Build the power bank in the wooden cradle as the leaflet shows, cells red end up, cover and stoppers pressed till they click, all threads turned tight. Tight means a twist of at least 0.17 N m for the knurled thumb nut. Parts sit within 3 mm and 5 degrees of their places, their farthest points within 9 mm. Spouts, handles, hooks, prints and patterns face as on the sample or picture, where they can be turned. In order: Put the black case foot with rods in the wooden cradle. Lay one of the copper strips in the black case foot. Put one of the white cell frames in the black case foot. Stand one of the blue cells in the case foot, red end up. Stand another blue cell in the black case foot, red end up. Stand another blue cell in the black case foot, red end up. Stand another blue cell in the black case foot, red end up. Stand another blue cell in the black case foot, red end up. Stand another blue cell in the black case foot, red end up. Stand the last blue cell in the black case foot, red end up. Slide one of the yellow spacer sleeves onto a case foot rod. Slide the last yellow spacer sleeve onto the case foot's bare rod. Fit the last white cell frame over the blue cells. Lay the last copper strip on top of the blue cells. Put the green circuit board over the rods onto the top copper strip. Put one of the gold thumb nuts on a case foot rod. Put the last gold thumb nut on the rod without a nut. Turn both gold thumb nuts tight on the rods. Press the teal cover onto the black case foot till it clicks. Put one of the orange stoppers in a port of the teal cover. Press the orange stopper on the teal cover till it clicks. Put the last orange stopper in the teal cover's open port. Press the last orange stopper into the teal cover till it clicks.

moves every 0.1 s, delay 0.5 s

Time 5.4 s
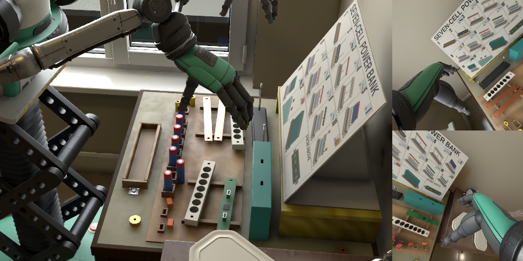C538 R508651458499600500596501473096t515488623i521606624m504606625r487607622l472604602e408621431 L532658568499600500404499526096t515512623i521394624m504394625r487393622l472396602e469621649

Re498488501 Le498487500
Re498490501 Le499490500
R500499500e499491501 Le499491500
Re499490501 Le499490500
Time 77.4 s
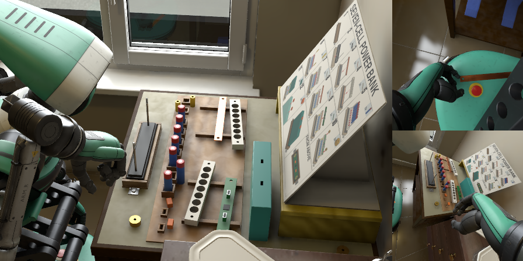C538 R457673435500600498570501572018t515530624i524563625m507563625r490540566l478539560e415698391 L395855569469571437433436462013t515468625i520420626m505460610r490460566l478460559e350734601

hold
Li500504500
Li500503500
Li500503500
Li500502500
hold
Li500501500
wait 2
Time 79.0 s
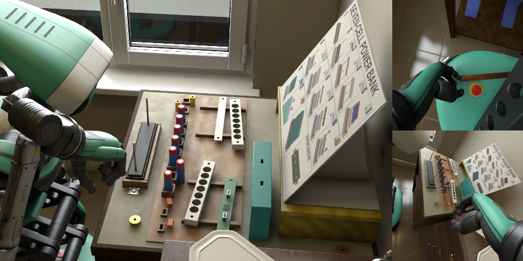C538 R457673435500600498570501572018t515530624i524563625m507563625r490540566l478539560e415698391 L395853569468571437433436462009t515468625i521427626m505460610r490460566l478460559e350733601

L496501496495515496500
L496501496494515496500
L496501496494515497500
L496501496494515497500
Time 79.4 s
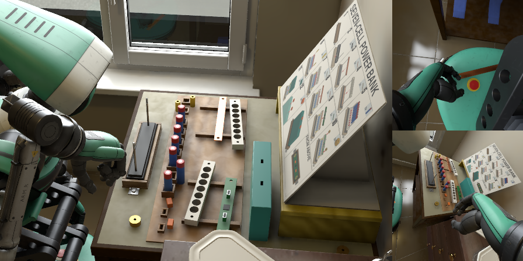C538 R457673435500600498570501572018t515530624i524563625m507563625r490540566l478539560e415698391 L393852568460568439426437478009t515468625i521427626m505460610r490460566l478460559e354731610

L496501496495515497500
L497501497495515497500e524506511
L496501497495513497500
L498504498497508498500
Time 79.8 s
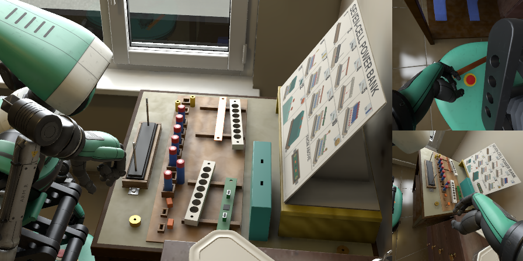C538 R457673435500600498570501572018t515530624i524563625m507563625r490540566l478539560e415698391 L392852566450566444420440501009t515468625i521427626m505460610r490460566l478460559e366733623

L499508499
L501508500
L500505499
L500503500
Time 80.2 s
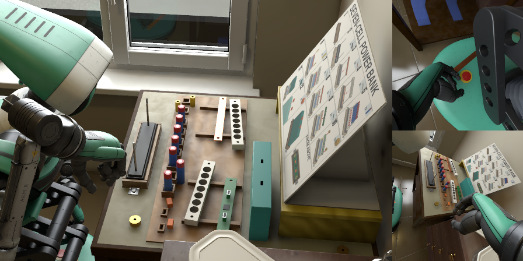C538 R457673435500600498570501572018t515530624i524563625m507563625r490540566l478539560e415698391 L390853565441564451420445523009t515468625i521427626m505460610r490460566l478460559e378735630

hold
hold
L500500500
hold
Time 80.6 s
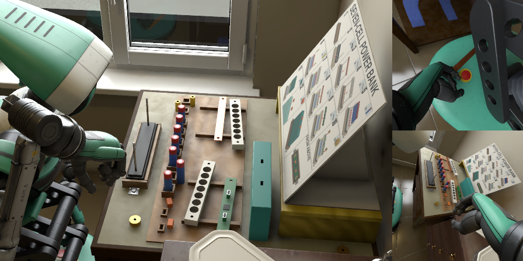C538 R457673435500600498570501572018t515530624i524563625m507563625r490540566l478539560e414698391 L389855565440564453421446527009t515468625i521427626m505460610r490460566l478460559e380738630

hold
Li500496501
hold
Li500497500
Li500498500
hold
Li500498500
hold
Li500498500
Li500498500
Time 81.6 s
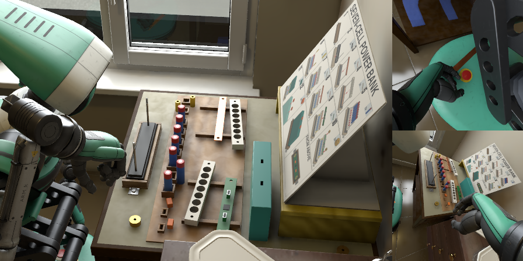C538 R457673435500600498570501572018t515530624i524563625m507563625r490540566l478539560e414698391 L389856565440564453420446527011t515468625i521424626m505460610r490460566l478460559e380739629

hold
Li500498500
hold
Li500498500
L501500500
L503500501
L505500502
L506500502
L507500503
L508500504
L508500505
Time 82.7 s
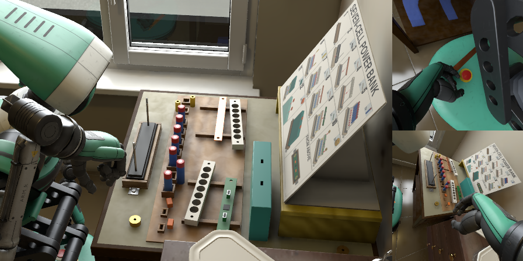C538 R457673435500600498570501572018t515530624i524563625m507563625r490540566l478539560e414698391 L389856565440564453421446527013t515468625i521419626m505460610r490460566l478460559e380739629

L508500505
L508500505
L508500504
L508499503
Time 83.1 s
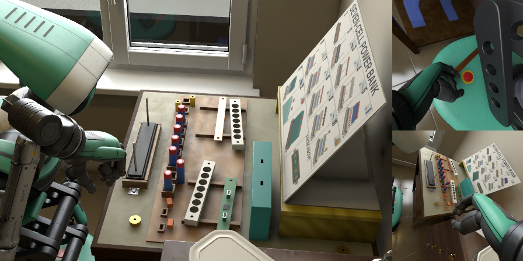C538 R457673435500600498570501572018t515530624i524563625m507563625r490540566l478539560e414698391 L392856566440564453421446527013t515468625i521419626m505460610r490460566l478460559e381739630

L507499502
L504500501i500498500
hold
hold
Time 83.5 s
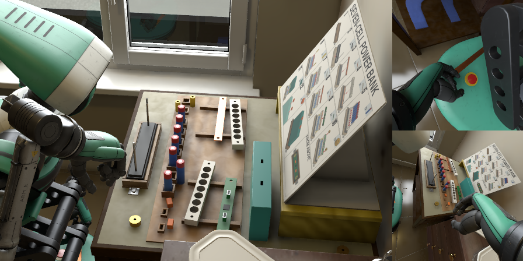C538 R457673435500600498570501572018t515530624i524563625m507563625r490540566l478539560e414698391 L395856568440564453421446527013t515468625i521419626m505460610r490460566l478460559e382739630

L498500498
L497500494
L496500490
L498500487
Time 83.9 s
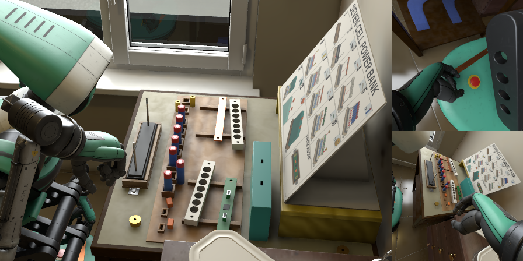C538 R457673435500600498570501572018t515530624i524563625m507563625r490540566l478539560e414698391 L398856569440564453421446527013t515468625i521419626m505460610r490460566l478460559e383739631

L500500485
L501500483
L500500484
L500500485
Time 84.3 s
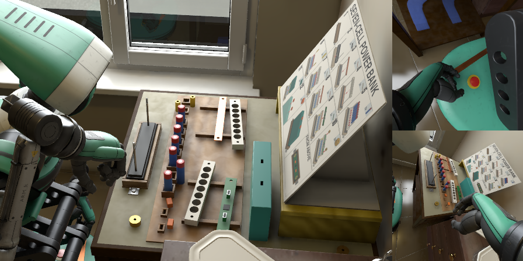C538 R457673435500600498570501572018t515530624i524563625m507563625r490540566l478539560e414698391 L397856568440564453420446527013t515468625i521419626m505460610r490460566l478460559e383739630

L501500488
L502500492
L503500496
L504499499
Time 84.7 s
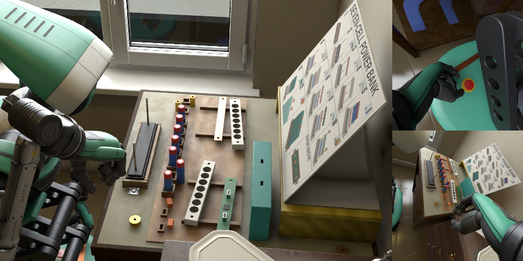C538 R457673435500600498570501572018t515530624i524563625m507563625r490540566l478539560e414698391 L397856562440564453420446527013t515468625i521419626m505460610r490460566l478460559e382741629

L506499502
L507500504
L508500506i500498500
L508500506
